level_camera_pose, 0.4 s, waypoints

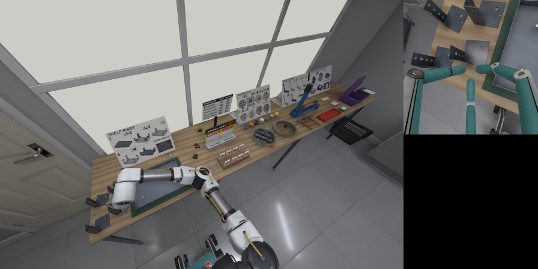R -452 819 199, -49 87 7, 86 46 20, 20, tips 0 -17 200, 14 9 200, -14 9 200. Base. Camera 956, 0 75 66, 100 0 0
R387705300451587507586546520020t500500500i500500500m500500500 B500500500

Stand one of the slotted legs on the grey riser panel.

R373709297453588499588547503021
